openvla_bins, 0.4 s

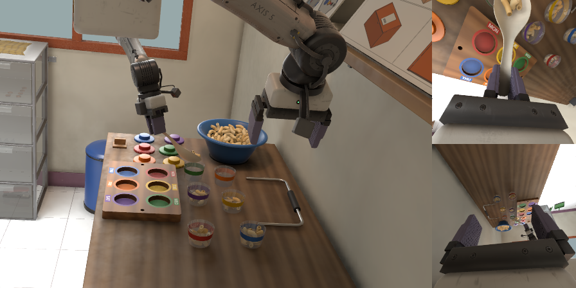R 113 -17 858, -18 74 65, -98 -6 -20, 94. L -179 -44 1570, 19 96 20, 55 7 -83, 18. Base. Camera 775, 13 -91 -39

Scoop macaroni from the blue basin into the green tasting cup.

128 128 128 128 128 128 255 133 127 138 105 121 138 0 128 128 128
